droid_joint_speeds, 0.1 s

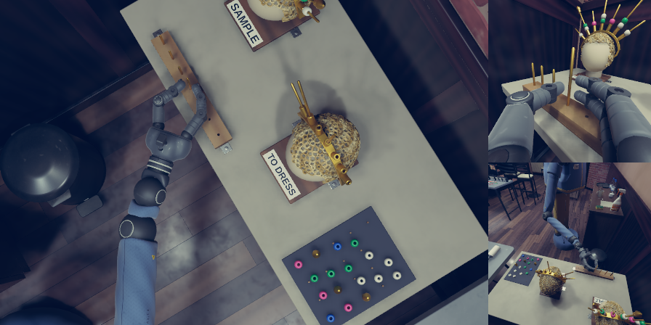R joints 4 27 -9 80 25 -4 119, 890 -608 62, 94 -35 -1, -35 -94 0, 17, tips 0 -21 177, 15 19 178, -15 19 178. Torso joints 786. Base. Camera 575 -757 1520, 9 1 -100, -2 -100 -1

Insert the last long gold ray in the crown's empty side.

[0.00, 0.00, 0.00, 0.01, 0.00, -0.01, -0.01, 0.89, 0.000, 0.000, 0.000, 0.000, 0.000, 0.000, 0.000, 0.000, 0.000, 0.000, 0.000, 0.000, 0.00]
